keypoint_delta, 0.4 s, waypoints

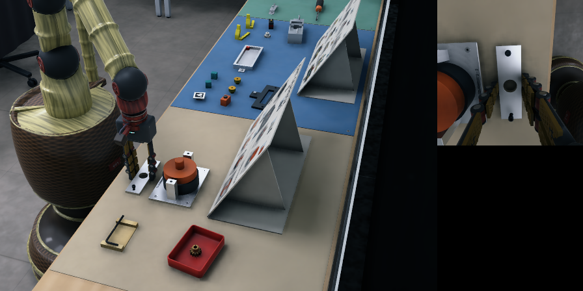R -227 910 1099, 0 100 0, -95 0 31, 41. Base. Camera 933, -1 60 80, 100 2 0

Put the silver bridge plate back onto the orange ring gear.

R511417497490499503510499496 B500500500
